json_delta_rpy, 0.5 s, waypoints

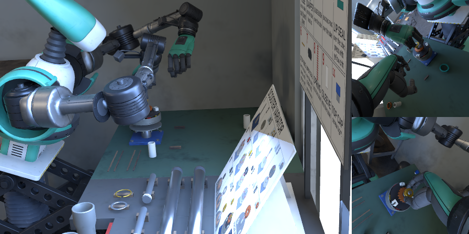R 361 102 135, 0 0 -100, -45 90 0, 21, tips 17 28 124, 23 64 125, 5 64 125, -10 43 56, -22 41 51. L 469 216 174, 1 1 -100, 34 94 1, 15, tips 17 -25 106, 17 -68 107, 6 -43 74, -10 -40 66, -22 -39 59. Base. Camera 623 -1530 626, -9 94 -32, 99 7 -7

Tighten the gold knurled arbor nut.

{"right": {"position": {"x": -0.2, "y": 1.2, "z": 0.5}, "rotation": {"roll": 0.3, "pitch": -0.2, "yaw": -11.1}, "grip": 0.06, "thumb": {"thumb_x": 3.5, "thumb_y": 35.0, "thumb_z": -15.9}, "index": {"index_x": -2.6, "index_y": -18.1, "index_z": -6.9}, "middle": {"middle_x": 0.1, "middle_y": -14.3, "middle_z": -6.3}, "ring": {"ring_x": -0.1, "ring_y": 0.2, "ring_z": -0.1}, "little": {"little_x": 0.4, "little_y": 0.1, "little_z": 0.3}}, "left": {"position": {"x": -0.4, "y": 0.5, "z": -0.1}, "thumb": {"thumb_x": -0.6, "thumb_y": 0.2, "thumb_z": 0.4}, "index": {"index_x": 0.0, "index_y": -0.1, "index_z": 0.0}, "middle": {"middle_x": 0.0, "middle_y": 0.0, "middle_z": 0.1}, "ring": {"ring_x": 0.0, "ring_y": -0.6, "ring_z": 0.1}, "little": {"little_x": 0.2, "little_y": 0.0, "little_z": 0.1}}, "base": {"forward": 0.1, "left": 0.0, "turn_left": 0.0}}
